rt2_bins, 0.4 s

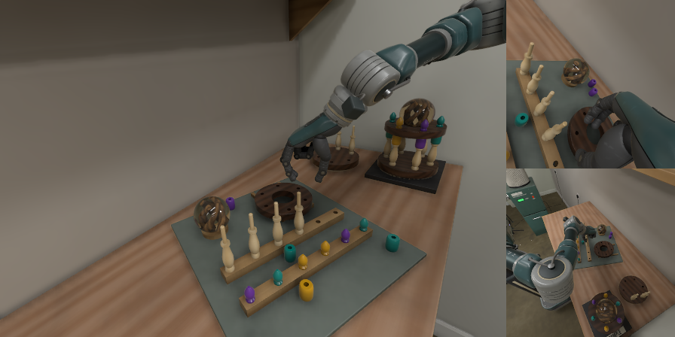R 510 -137 160, 0 0 -100, 97 25 0, 38, tips 15 20 124, 24 73 125, 6 73 125, -9 40 66, -21 39 60. Base. Camera 300 300 421, 57 -70 -44, -80 -60 -9

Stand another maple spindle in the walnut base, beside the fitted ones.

0 126 151 127 130 129 144 154 128 128 128 128 128 128 128 128 128 128 128 128 128 128 128 128 128 128
